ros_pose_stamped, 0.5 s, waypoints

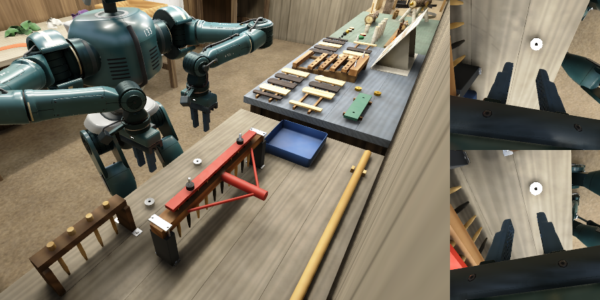R 371 -161 183, 1 1 -100, -99 -17 -1, 34. L 332 77 184, 1 1 -100, -99 -17 -1, 34. Base. Camera 953 -438 702, -56 56 -61, 71 70 -1
right_pose: {position: {x: 0.3711, y: -0.1607, z: 0.1832}, orientation: {x: -0.765, y: 0.644, z: -0.002, w: 0.006}}
right_gripper: {position: 0.0338}
left_pose: {position: {x: 0.3318, y: 0.0770, z: 0.1837}, orientation: {x: -0.765, y: 0.645, z: -0.001, w: 0.005}}
left_gripper: {position: 0.0339}
base: {forward: 0.0000, left: 0.0000, turn_left: 0.000}

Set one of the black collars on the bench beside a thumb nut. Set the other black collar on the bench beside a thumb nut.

right_pose: {position: {x: 0.4699, y: -0.1390, z: 0.2318}, orientation: {x: -0.765, y: 0.644, z: -0.002, w: 0.005}}
left_pose: {position: {x: 0.4310, y: 0.0989, z: 0.2317}, orientation: {x: -0.767, y: 0.641, z: 0.002, w: 0.003}}
base: {forward: -0.0002, left: -0.0002, turn_left: 0.000}
